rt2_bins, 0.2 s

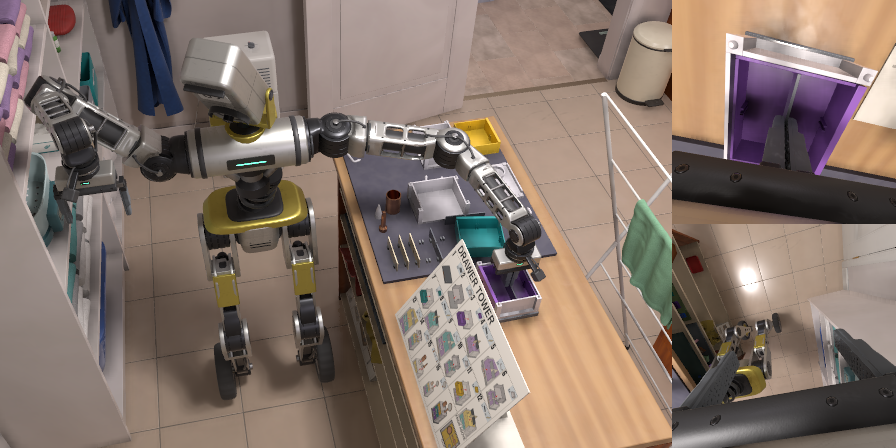R 322 -336 458, 0 0 -100, 0 -100 0, 110. L 383 614 68, -8 1 -100, 2 -100 -1, 2. Base. Camera 1463 -46 1547, -67 13 -73, 19 98 -1

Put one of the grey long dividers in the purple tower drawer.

0 128 128 128 128 128 128 0 128 128 125 128 128 128 255 128 128 128
